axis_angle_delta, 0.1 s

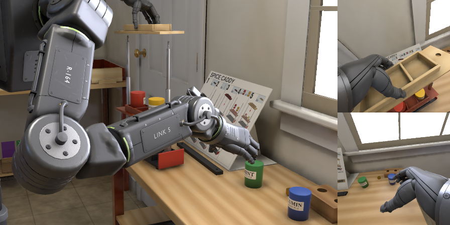R 371 -331 211, 45 54 -71, 77 -64 0, 72, tips 13 -3 105, 18 81 106, 3 82 105, -11 82 102, -24 83 89. L 550 236 459, -5 -33 -94, -99 15 0, 66, tips 12 0 104, 18 -79 105, 4 -79 105, -11 -78 102, -23 -80 90. Base. Camera -316 -956 526, 61 75 -24, 78 -63 1

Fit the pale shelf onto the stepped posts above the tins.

right position: 0.0 0.0 0.0; rotation: 0.99 -0.03 -0.10 0.1; gripper: 7.2; thumb: 0.0 -0.1 0.0; index: 0.0 0.0 0.0; middle: 0.0 0.0 0.0; ring: 0.0 0.0 0.0; little: 0.0 0.0 0.0
left position: -0.1 0.0 -1.6; rotation: 0.93 -0.35 -0.13 2.7; gripper: 5.1; thumb: 0.0 -3.9 -0.6; index: 0.0 2.1 -0.1; middle: 0.0 1.0 -0.1; ring: 0.0 0.5 0.0; little: -0.1 0.1 0.0
base: 0.0 0.0 0.0
